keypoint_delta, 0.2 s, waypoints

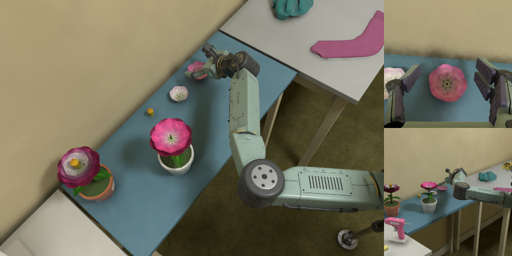R -46 864 737, -59 57 57, 63 -12 77, 95. Base. Camera 942, -7 87 48, 100 8 0

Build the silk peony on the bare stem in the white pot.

R500521500500498507503496503 B500500500
